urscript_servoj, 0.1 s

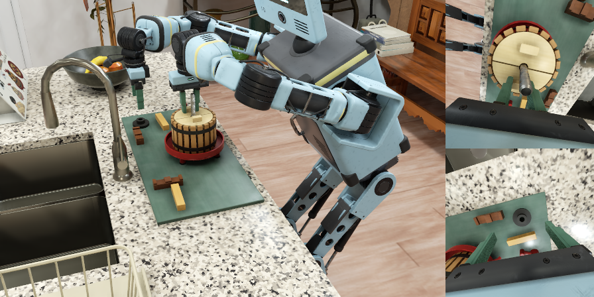R joints 135 31 -99 71 -76 95 -140, 612 -227 116, 0 1 -100, -1 -100 -1, 102. L joints 141 6 -92 81 -68 93 -13, 479 -32 152, -1 -1 -100, 100 3 -1, 29. Torso joints 388. Base. Camera 801 1272 814, -27 -81 -52, -95 31 0
servoj([2.3639, 0.5420, -1.7192, 1.2336, -1.3291, 1.6560, -2.4502]) # right
rq_move(19) # right
servoj([2.4524, 0.1102, -1.6079, 1.4214, -1.1786, 1.6286, -0.2261]) # left
rq_move(188) # left
set_torso([0.388])
set_base([0.000, 0.000, 0.0000])

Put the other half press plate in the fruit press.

servoj([2.4517, 0.1104, -1.6067, 1.4216, -1.1795, 1.6293, -0.2344]) # left
rq_move(163) # left
set_base([0.000, 0.000, -0.0001])
